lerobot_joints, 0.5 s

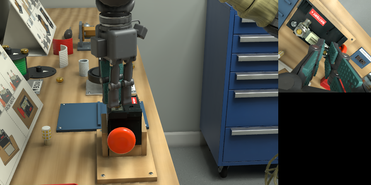R joints 120 21 67 86 -61 -82 -124, 793 11 154, 0 1 -100, -2 100 1, 13. Torso joints 523. Camera 1192 809 525, -46 -81 -38, -87 49 0
{"j1.pos": 120.3, "j2.pos": 20.8, "j3.pos": 67.4, "j4.pos": 85.7, "j5.pos": -60.6, "j6.pos": -82.3, "j7.pos": -124.2, "grip.pos": 11, "t1.pos": 522.8}

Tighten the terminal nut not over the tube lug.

{"j1.pos": 123.6, "j2.pos": 19.4, "j3.pos": 62.4, "j4.pos": 85.8, "j5.pos": -56.8, "j6.pos": -79.0, "j7.pos": -93.3, "grip.pos": 0, "t1.pos": 522.9}
